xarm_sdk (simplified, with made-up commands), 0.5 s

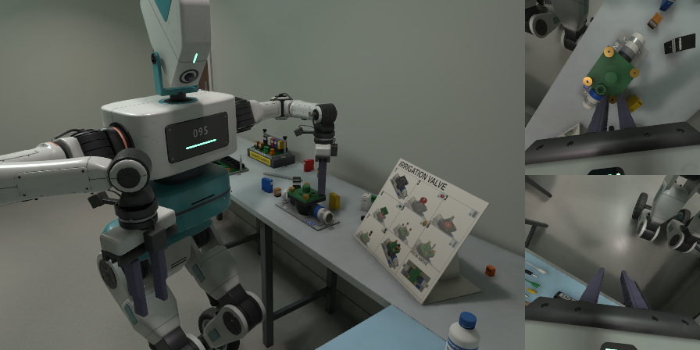R 345 -311 147, 0 0 -100, -17 99 0, 39. L 255 419 101, 0 0 -100, -51 86 0, 19. Base. Camera 881 -604 616, -61 70 -36, 76 65 -2
right.set_servo_cartesian([344.9, -310.7, 146.7, -179.9, 0.2, -170.3])
right.set_gripper_position(260)
left.set_servo_cartesian([254.9, 419.1, 100.5, 179.9, -0.2, -149.6])
left.set_gripper_position(125)
base.move(0.0, 0.0, 0.0)

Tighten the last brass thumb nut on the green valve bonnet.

right.set_servo_cartesian([344.9, -310.6, 146.9, -179.9, 0.2, -170.3])
left.set_servo_cartesian([254.8, 419.2, 100.4, 179.7, -0.1, -136.1])
left.set_gripper_position(225)
